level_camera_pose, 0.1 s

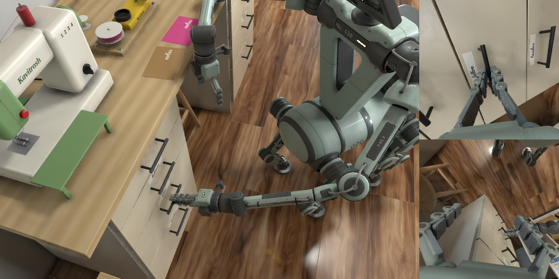R -63 839 817, 0 100 0, 45 0 -90, 116. L -200 1078 548, -88 37 29, 35 93 -12, 9. Camera 1577, -6 80 60, 100 8 0
R484710454500600500545500410116 L450770387412537529535593488009

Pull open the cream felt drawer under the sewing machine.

L452770386412538528537592488000
